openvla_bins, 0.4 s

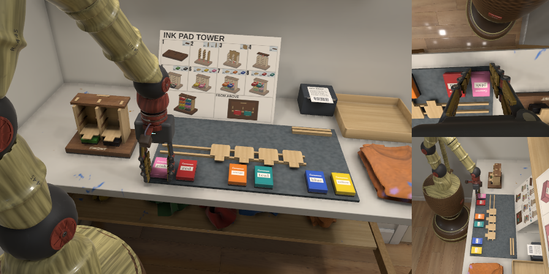R -130 98 944, -2 81 58, -99 -8 7, 49. Base. Camera 662, 3 -81 -58

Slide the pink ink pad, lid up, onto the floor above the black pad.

127 116 120 128 128 128 75 128 128 128
